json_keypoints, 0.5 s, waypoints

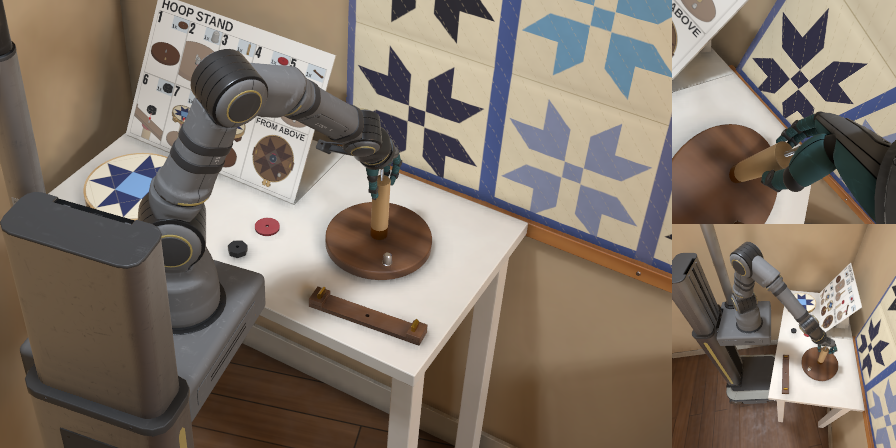R 439 -208 145, -1 -1 -100, 99 -15 -1, 37, tips 12 15 105, 20 64 106, 5 64 105. Base. Camera -1040 -696 1425, 70 27 -66, 37 -93 1
{"arm": {"points": [440.5, -207.4, 264.8, 410.9, -203.8, 145.2, 467.2, -212.5, 144.5], "thumb": [12.2, 14.6, 104.9], "index": [19.6, 64.5, 105.7], "middle": [5.3, 64.0, 105.1]}, "base": [0.0, 0.0, 0.000]}

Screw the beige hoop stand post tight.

{"arm": {"points": [439.1, -208.7, 266.2, 425.4, -233.4, 146.1, 454.9, -184.2, 146.3], "thumb": [12.2, 14.8, 104.8], "index": [20.2, 65.2, 105.6], "middle": [5.3, 64.4, 105.0]}}
